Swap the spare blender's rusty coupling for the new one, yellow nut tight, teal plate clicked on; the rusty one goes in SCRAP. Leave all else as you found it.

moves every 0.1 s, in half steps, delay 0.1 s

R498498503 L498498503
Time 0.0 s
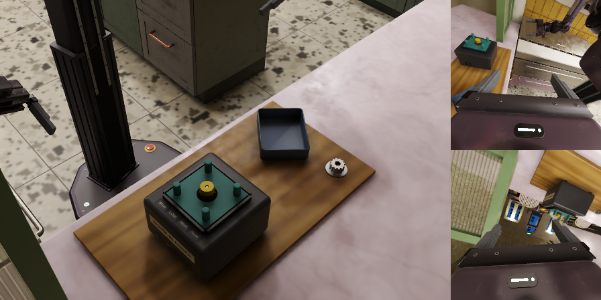C547 R408666407566530431555542572110e348573456 L511643496426539445435479573110e530617608

R502500504
R508500503500502500500
R518504502500504500500
R532508502500506500460
R551514502500510500460
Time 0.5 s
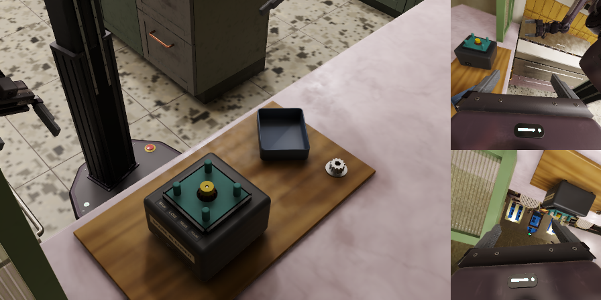C547 R413667407564530430557542570110e347576454 L511643496426539445435479573110e530617608

R568518502503514499460
R580522505506514502500
R588522507511516502460
R588516512515516503462
R578510515518512505500
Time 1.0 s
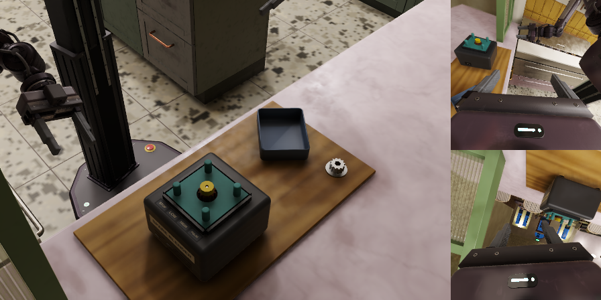C547 R433673407555535424566538565060e345590448 L511643496426539445435479573110e530617608

R567508518521510504500 L499500504
R551502517518508502500 L498500503500498500500
R538500515515504503500 L499500502
R532504516517504504500 L497500501500498500500
R529504514517504504500 L498502499503496499500
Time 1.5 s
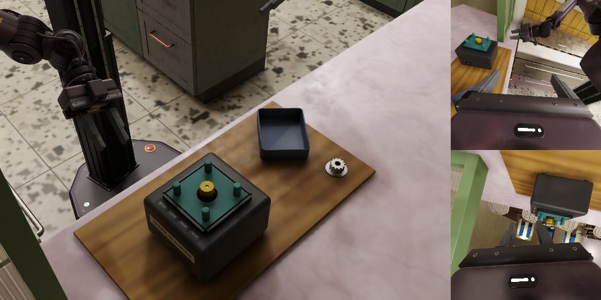C547 R449674411548549427570530565043e345600445 L511643496427539444434479572110e530617609

R527500513517504504500 L498504496503492499500
R526498515518504505500 L497504493504490498500
R525498516520504506500 L497506493504488498500
R528498519523504505500 L498508489506484499500
R535494523530504505500 L495514482511476498500
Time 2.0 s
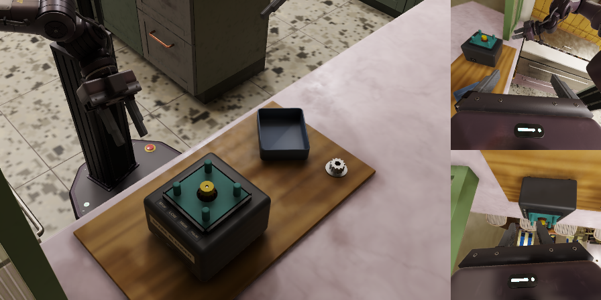C547 R459673415544563436571519567043e356618436 L510645493434543439426476563110e530620611

R536492526532504506500 L494514480512472496500
R528492523527504506500e569524475 L495514482509476497500
R524490523526502505500e553486482 L495512485508478498500
R525488524526502505500e548464481 L494514484509476497500
R527488525527502503500e545460486 L493516481512472496500
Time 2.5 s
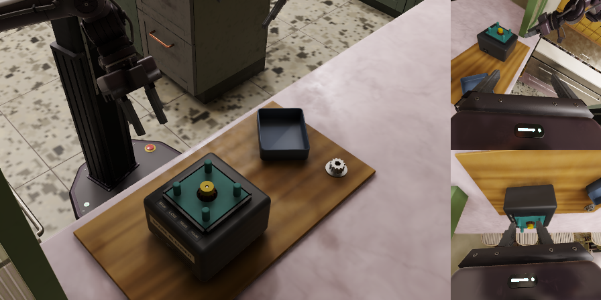C547 R467671420539579453573505569043e369623430 L509649488449550430414473544110e529621612

R526486522525502502500e539468492 L494518477512468496500
R522486517522502503500e532476492 L495518475512466496500
R516490513515502503500e528482494 L494518477514468497500
R508494510507500500500e514490497 L494520480514468497500
R501496506508512495500 L494518480512468496500
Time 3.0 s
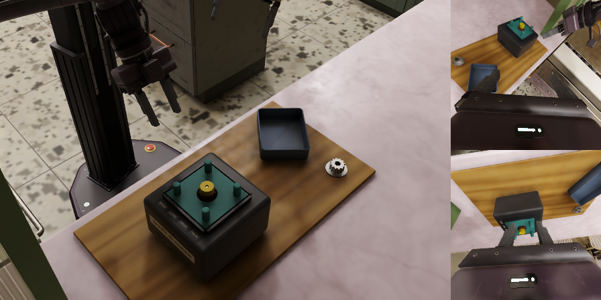C547 R473668425536588468574494567043e378614428 L508654481472561426405472513110e530622608

R499496502515534488500 L494518480512468496500
R499498502523558479500 L494518480515468495500
R501498503532576473500 L496518481515468495500
R501498503535586468500 L496518481512466496500
R498498503535590468500 L496518481512466496500
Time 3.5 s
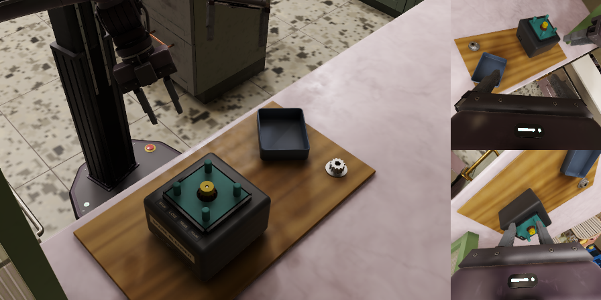C547 R473668425536588469593466512043e378615428 L507660474500572430406477476110e532620592

R498498503537590469500 L495518482514468497500
R499498504538590467500 L492518483514468497500
R499498502536592466500e496444502 L494518484515468495500e486472415
R499498502535592468500 L494516484515468495500e478458414
R497494501540602464500e499464502 L494516484512468496500e472452415
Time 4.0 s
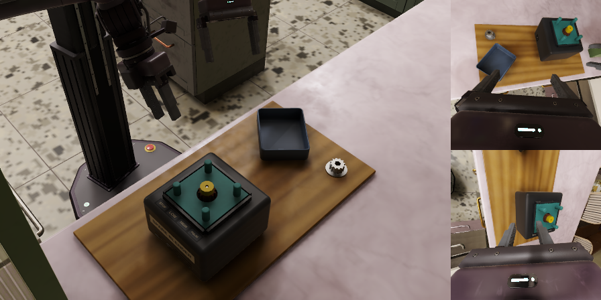C547 R473668425536588469553453430043e378610428 L506666468522580444417485446110e528613570

R497498505539594466500e497484501 L493516486512468496500e464454419
R499498504538590467500 L494516487514468497500e457456419
R499500504538590467500 L494518487514468497500e448460418
R499498504533580471500 L494514487512470496500e446462429
R499498504526562479500 L494510491509476497500e451468444
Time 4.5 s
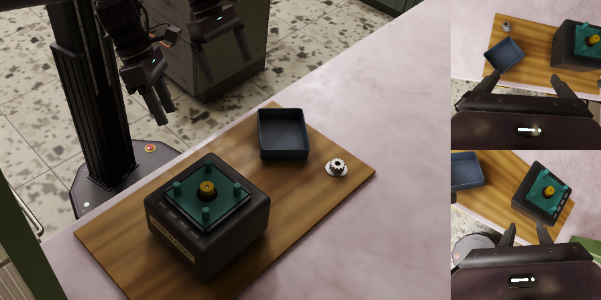C547 R473668425536588469467481407043e377608428 L504671463539585464437496422110e516601549

R499498504517540485500 L495506497507482497500e461476460
R499496504507518493500 L497504501504488498500e471484471
L499502502
hold
hold
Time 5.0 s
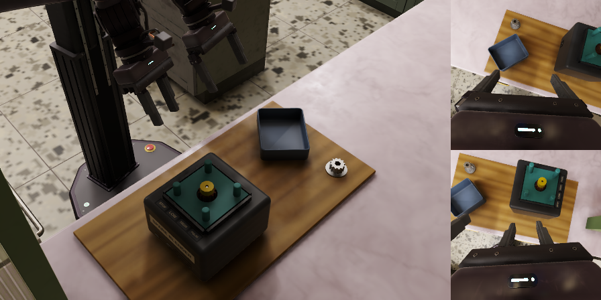C547 R473668425536588469450491414043e377608428 L504672462544585471445500417110e510597543

hold
hold
R498498506 L497498505
hold
hold
hold
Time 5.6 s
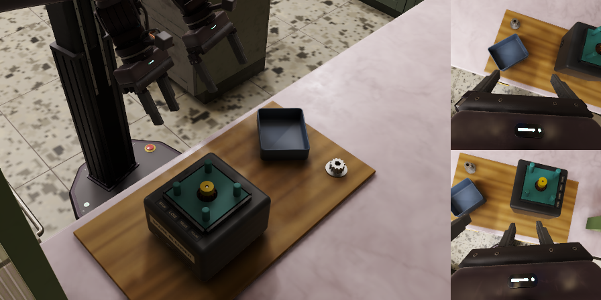C547 R473668425536588469450491414043e377608428 L504672462544585471444500417110e510597543

B503498498
L498498503 B510491491
B520480482
L499502494502498501500 B529470474
L499504487 B535464468
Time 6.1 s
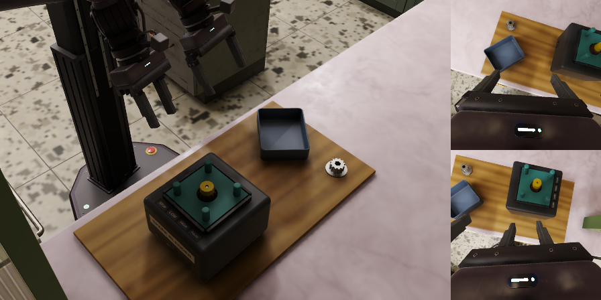C547 R470667417535588467447490416043e373608419 L502671453542585468441499419110e511597527

B539461464
B540460463
B537463466
B530469472
B522477479
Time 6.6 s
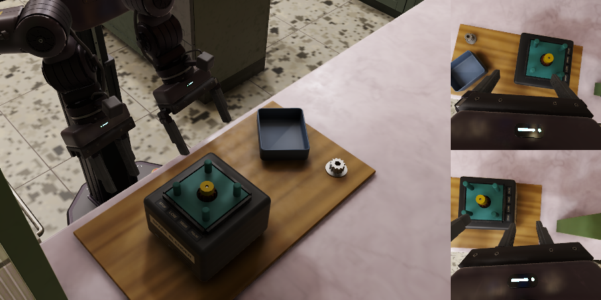C547 R454669378531588464436491424043e359608396 L490672409538586465432500427110e510597486

B513487488
hold
hold
hold
R499498502
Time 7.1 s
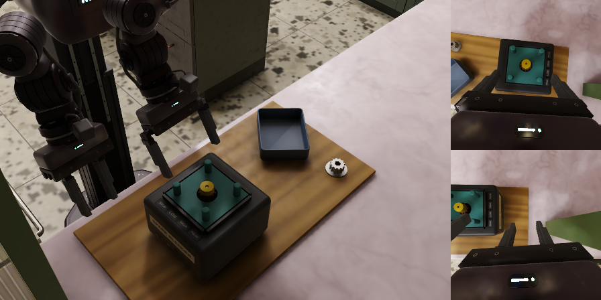C547 R450668372530588462434490426043e357608393 L487672402537585463430500429110e510597480

hold
hold
hold
hold
hold
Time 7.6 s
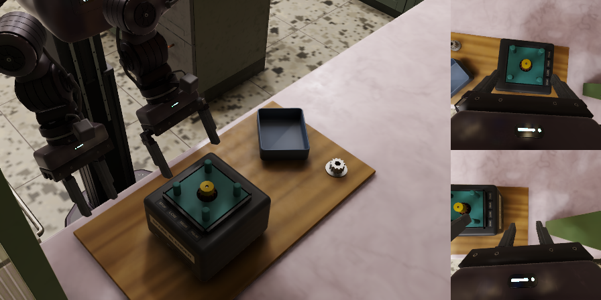C547 R449668371530588463434491426043e356608393 L487672401537585464430500429110e509597479

hold
L501508503
L498522499e492500495
L498540499500502500500e487492494
L502550501e486490493
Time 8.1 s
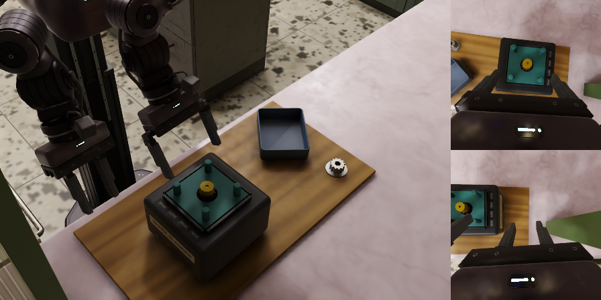C547 R450668371530588462434490426043e356608393 L487674401537585463430500429110e509597479

R499498504 L502550504e489506491
L501544506e495518492
L501532506
L501518503
hold
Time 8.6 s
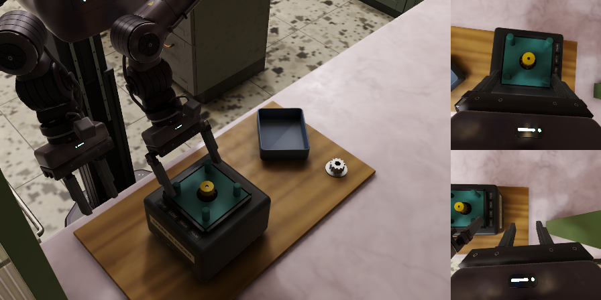C547 R449668371530588462434490426043e356608393 L487687401537585463429500430110e507599477

hold
L499498504500500500460
L499498504500500500460
L501498503500500500460
L501498503
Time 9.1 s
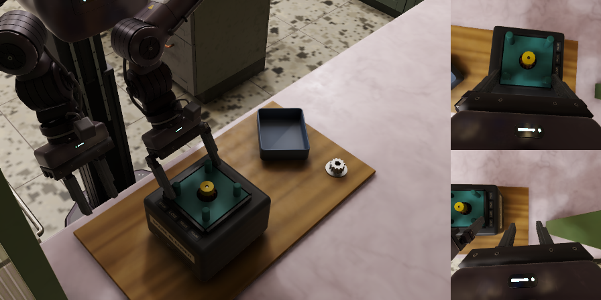C547 R449668371530588462434491426043e356608393 L487688401537585463429500430110e507599477

L499498504500500500460
L503498507500500500490
L503498507500500500490
L503498507501500498490
hold
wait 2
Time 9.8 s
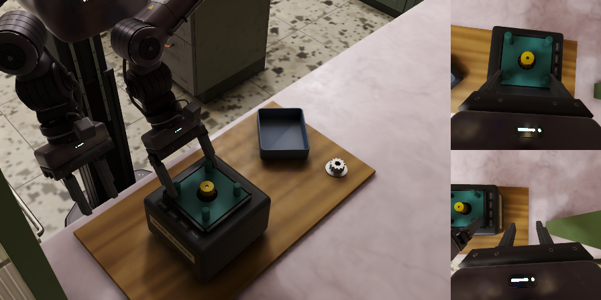C547 R449668371530588462434491426043e356608393 L487688400536585463429499430096e507599477

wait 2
L503494507
L503488507
L503478507
L503466507
L500460507500500500500e493472503
L499464504e488462504
L499470502
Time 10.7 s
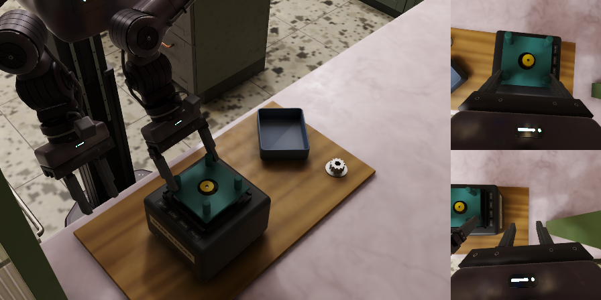C547 R450668372530588462434490426043e356608393 L487682401537585463429500430096e507595478

L499476502
L502486501
L502494504498500499500
hold
hold
